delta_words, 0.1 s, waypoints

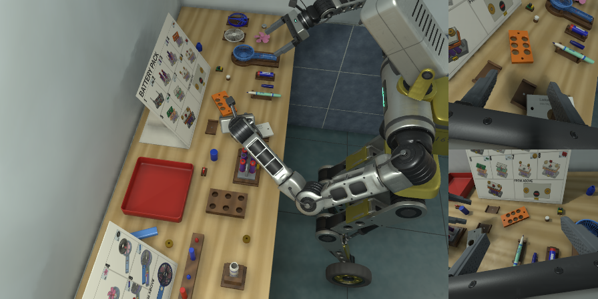R 164 993 1148, -80 57 -17, -21 -1 98, 110. L 20 1117 900, -11 63 77, 99 -1 14, 77. Base. Camera 1224, -1 83 56, 100 1 0

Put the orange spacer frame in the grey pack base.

R right 0 ccw 1 L left 22 down 36 away 94 tipaway 1 ccw 6 tipleft 1 open 3 B500500500
